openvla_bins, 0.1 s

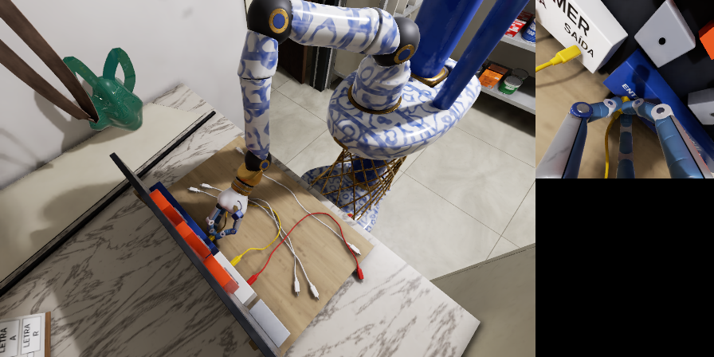R -155 158 741, -51 84 19, -83 -54 15, 3, tips 0 -12 146, 3 2 141, -10 9 146. Base. Camera 772, -6 -52 -85

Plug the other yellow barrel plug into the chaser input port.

128 128 128 128 128 128 0 128 121 131 130 130 130 121 134 133 128 128 128
